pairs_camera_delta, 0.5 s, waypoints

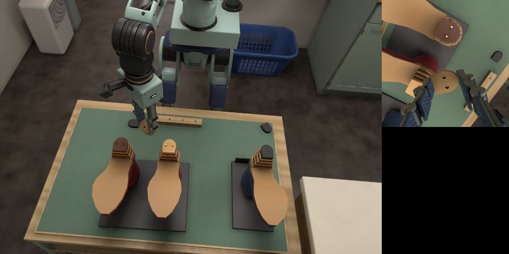R -122 -13 793, -4 57 82, -66 -63 40, 43. Base. Camera 932, 5 -58 -82

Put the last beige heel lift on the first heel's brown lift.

position x=-99 y=+27 z=-10 rotation rx=-2.3 ry=+22.6 rz=+33.5 grip=-12 | base forward=+0 left=+0 turn_left=+0.0
